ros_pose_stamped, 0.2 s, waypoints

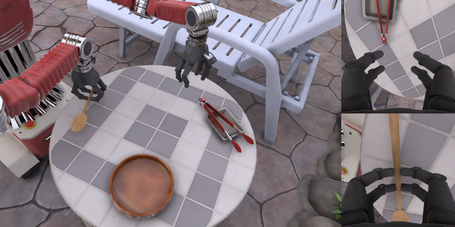R 419 123 407, 1 0 -100, 87 50 0, 6, tips 18 -12 129, 18 10 129, -18 11 130, -18 -11 130. L 715 369 516, 7 -3 -100, -32 -95 0, 61, tips 18 39 147, 18 -38 147, -18 -38 147, -18 38 147. Camera 985 -224 1092, -31 55 -78, 81 58 8
right_pose: {position: {x: 0.4187, y: 0.1226, z: 0.4069}, orientation: {x: 0.502, y: 0.865, z: 0.001, w: 0.003}}
right_gripper: {position: 0.0061}
right_thumb: {thumb_x: 0.0184, thumb_y: -0.0119, thumb_z: 0.1292}
right_index: {index_x: 0.0184, index_y: 0.0101, index_z: 0.1292}
right_middle: {middle_x: -0.0184, middle_y: 0.0109, middle_z: 0.1298}
right_ring: {ring_x: -0.0184, ring_y: -0.0106, ring_z: 0.1297}
left_pose: {position: {x: 0.7148, y: 0.3690, z: 0.5161}, orientation: {x: 0.986, y: -0.160, z: 0.036, w: 0.007}}
left_gripper: {position: 0.0606}
left_thumb: {thumb_x: 0.0184, thumb_y: 0.0385, thumb_z: 0.1466}
left_index: {index_x: 0.0184, index_y: -0.0381, index_z: 0.1466}
left_middle: {middle_x: -0.0184, middle_y: -0.0380, middle_z: 0.1466}
left_ring: {ring_x: -0.0184, ring_y: 0.0381, ring_z: 0.1467}

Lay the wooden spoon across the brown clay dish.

right_pose: {position: {x: 0.4236, y: 0.1206, z: 0.4105}, orientation: {x: 0.495, y: 0.869, z: 0.001, w: 0.002}}
right_gripper: {position: 0.0000}
right_thumb: {thumb_x: 0.0184, thumb_y: -0.0041, thumb_z: 0.1245}
right_index: {index_x: 0.0184, index_y: -0.0036, index_z: 0.1206}
right_middle: {middle_x: -0.0184, middle_y: -0.0037, middle_z: 0.1211}
right_ring: {ring_x: -0.0184, ring_y: 0.0043, ring_z: 0.1210}
left_pose: {position: {x: 0.7148, y: 0.3690, z: 0.5163}, orientation: {x: 0.986, y: -0.160, z: 0.037, w: 0.007}}
left_gripper: {position: 0.0611}
left_thumb: {thumb_x: 0.0184, thumb_y: 0.0387, thumb_z: 0.1467}
left_index: {index_x: 0.0184, index_y: -0.0384, index_z: 0.1466}
left_middle: {middle_x: -0.0184, middle_y: -0.0384, middle_z: 0.1466}
left_ring: {ring_x: -0.0184, ring_y: 0.0385, ring_z: 0.1468}
